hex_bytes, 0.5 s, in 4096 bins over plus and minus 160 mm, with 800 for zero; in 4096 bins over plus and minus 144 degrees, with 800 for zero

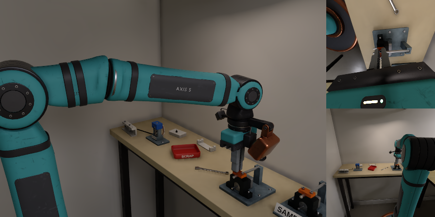R 208 438 798, 0 100 1, 74 0 67, 7. Camera 526, 0 31 95, 100 1 0

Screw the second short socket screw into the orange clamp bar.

7FB8058018027FCB4DFF8
